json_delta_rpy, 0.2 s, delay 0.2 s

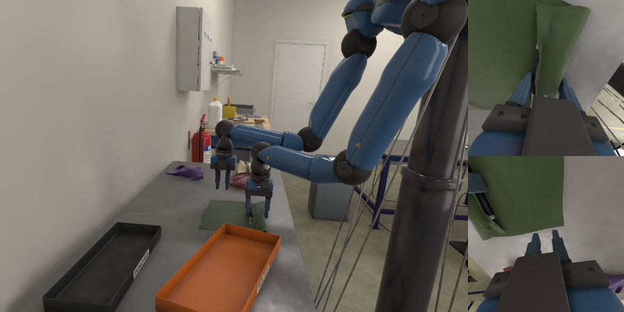R 529 -207 67, 0 0 -100, 100 -2 0, 26. L 391 -90 16, 0 0 -100, -100 2 0, 57. Base. Camera 442 892 469, 4 -97 -24, -100 -6 5

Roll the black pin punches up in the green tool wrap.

{"left": {"position": {"x": -1.5, "y": -0.6, "z": 0.3}, "grip": 0.55}}
